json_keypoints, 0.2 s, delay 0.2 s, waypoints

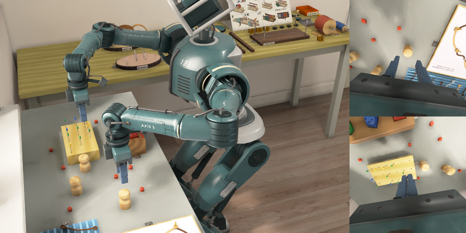R 492 20 175, 1 0 -100, 0 100 0, 4. L 427 322 132, 0 -1 -100, -2 100 -1, 44. Base. Camera 588 1346 970, -26 -81 -53, -95 33 -2
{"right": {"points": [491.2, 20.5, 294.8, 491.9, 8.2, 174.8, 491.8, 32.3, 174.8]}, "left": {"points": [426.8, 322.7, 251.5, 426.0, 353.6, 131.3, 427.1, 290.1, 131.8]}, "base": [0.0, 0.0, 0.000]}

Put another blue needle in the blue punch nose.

{"right": {"points": [400.7, -24.3, 299.9, 400.9, -34.8, 180.0, 400.7, -14.3, 179.9]}, "left": {"points": [427.1, 322.4, 251.6, 426.3, 353.0, 131.4, 427.3, 290.2, 131.8]}, "base": [-0.1, 0.1, 0.000]}
